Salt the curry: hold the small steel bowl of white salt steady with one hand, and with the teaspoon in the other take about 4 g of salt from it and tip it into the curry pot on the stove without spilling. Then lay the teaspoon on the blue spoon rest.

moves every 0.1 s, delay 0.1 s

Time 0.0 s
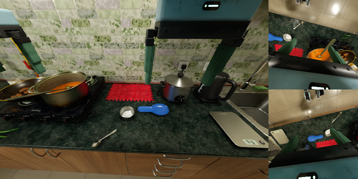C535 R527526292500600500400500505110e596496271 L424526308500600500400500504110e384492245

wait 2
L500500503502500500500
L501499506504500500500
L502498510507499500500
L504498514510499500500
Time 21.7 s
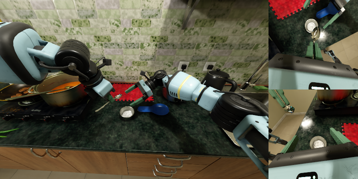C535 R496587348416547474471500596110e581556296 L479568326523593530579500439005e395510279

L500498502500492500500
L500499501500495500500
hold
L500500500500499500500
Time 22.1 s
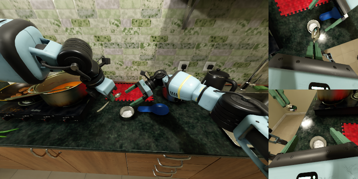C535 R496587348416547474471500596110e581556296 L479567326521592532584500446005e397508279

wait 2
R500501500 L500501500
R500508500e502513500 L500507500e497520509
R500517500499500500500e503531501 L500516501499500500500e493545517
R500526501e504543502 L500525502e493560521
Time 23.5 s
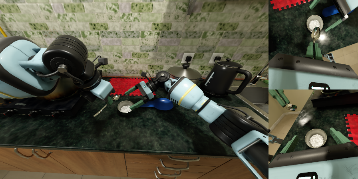C535 R495585341415547475472500596110e583568290 L478565319520593532584500446005e395537286

hold
R500501500
hold
Re500501500 Le497486496
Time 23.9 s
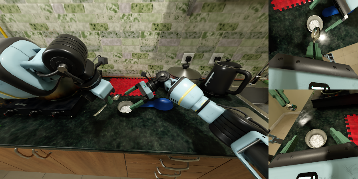C535 R495585341415546475472500596110e583568290 L478565319520593532584500446005e395537287

L500501499e494474491
Le496470490
Le498471490
Le499473490
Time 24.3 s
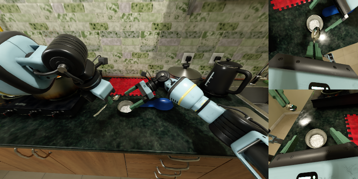C535 R495585341415546475472500596110e583568290 L478565319520593532584500446005e393529284

Le500473489
L500500500e503472489
Le504473489
Le505474489
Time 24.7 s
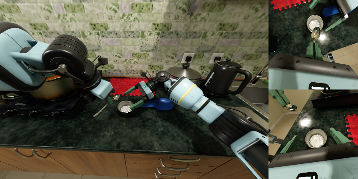C535 R495585341415546475472500596110e583568290 L478565319520593532584500446005e393517279

L500500500e507472488
Le509472487
L500500499e510473487
Le509478489
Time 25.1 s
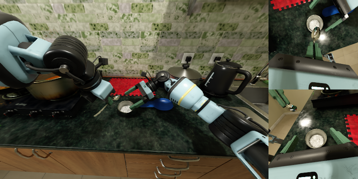C535 R495585341415546475472500596110e583568290 L478565319521592532584500446005e396505274

hold
L499501500499500500500
hold
L500500500
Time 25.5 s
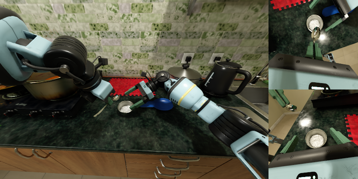C535 R495585341415546475472500596110e583569290 L478565319521593532584500446005e398500271

hold
R500502500
R500506500
R498511500
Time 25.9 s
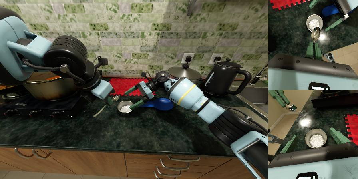C535 R495585341415546475472500596110e583569290 L478565319521593532584500446005e398500271

R496516499
R494519498
R492518498500500499500
R492515498
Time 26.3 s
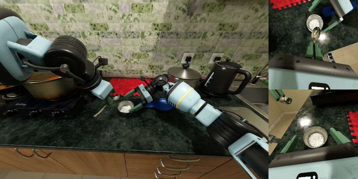C535 R494591340415546475472500596110e581572289 L478565319521593532584500446005e398500271

R494511498
R497506499
R499502500
hold
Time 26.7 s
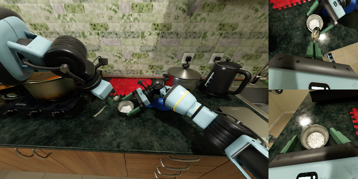C535 R491596340415547475472500596110e580574289 L478565319521593532584500446005e398500271

R500500500500500500476
hold
hold
hold
